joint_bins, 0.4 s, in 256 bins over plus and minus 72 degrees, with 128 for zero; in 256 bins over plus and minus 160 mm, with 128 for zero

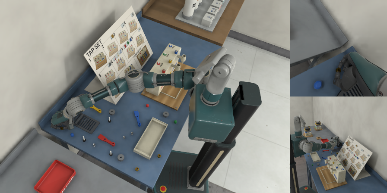R joints 76 3 -83 41 56 -52 36, 756 46 798, -1 0 -100, 98 18 -1, 5, tips 18 32 106, 18 60 108, 6 44 71, -10 40 63, -21 39 56. Torso joints 616. Base. Camera 304 675 2042, 2 -60 -80, -99 -13 7

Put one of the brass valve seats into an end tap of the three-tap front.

129 130 128 132 128 126 129 0 128 128 128 128 128 128 128 128 126 128 128 126 127 129 126 128 128 128 128
